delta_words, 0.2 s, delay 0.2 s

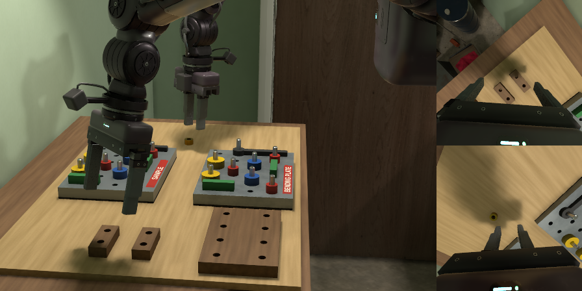R -53 445 1445, -5 100 -5, 62 0 -78, 35. L -166 403 936, -18 97 -15, -62 0 79, 110. Base. Camera 523, 0 33 94, 100 0 0

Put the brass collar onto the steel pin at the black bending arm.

R left 16 down 25 away 41 tipaway 3 tipright 3 L right 0 B500500500
